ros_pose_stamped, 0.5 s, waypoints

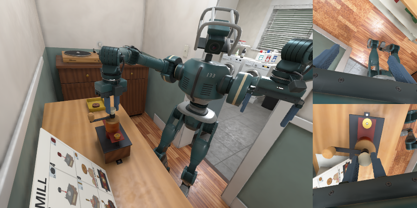R 583 -178 216, 0 0 -100, -100 9 0, 28. L 357 312 316, 0 0 -100, 0 -100 0, 110. Base. Camera 912 220 529, -76 -45 -47, -56 82 13
right_pose: {position: {x: 0.5832, y: -0.1784, z: 0.2165}, orientation: {x: 0.673, y: -0.740, z: -0.002, w: 0.002}}
right_gripper: {position: 0.0277}
left_pose: {position: {x: 0.3566, y: 0.3121, z: 0.3163}, orientation: {x: 1.000, y: 0.000, z: 0.000, w: 0.000}}
left_gripper: {position: 0.1100}
base: {forward: 0.0000, left: 0.0000, turn_left: 0.000}

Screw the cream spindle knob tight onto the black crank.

right_pose: {position: {x: 0.5835, y: -0.1786, z: 0.2168}, orientation: {x: 0.875, y: -0.485, z: -0.004, w: 0.005}}
right_gripper: {position: 0.0426}
left_pose: {position: {x: 0.3570, y: 0.3121, z: 0.3161}, orientation: {x: 1.000, y: 0.000, z: 0.000, w: 0.000}}
base: {forward: -0.0001, left: -0.0001, turn_left: 0.000}
